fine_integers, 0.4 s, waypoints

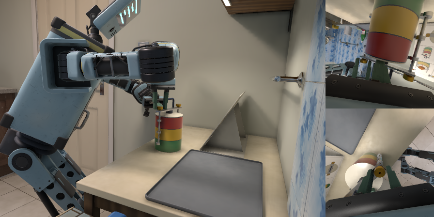R 391 -179 206, -1 0 -100, -98 -17 1, 34. L 422 -87 177, 22 -95 -23, 97 23 0, 0. Base. Camera 192 -1082 346, 23 96 -16, 97 -22 4
39113,-17897,20601,24021,-20182,-120,3444,42179,-8652,17673,11882,14936,-9344,0,0,0,0

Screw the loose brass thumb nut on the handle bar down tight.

39237,-17918,20534,30256,-8411,-153,3444,42312,-8625,16800,11964,15207,-9241,0,2,8,-1
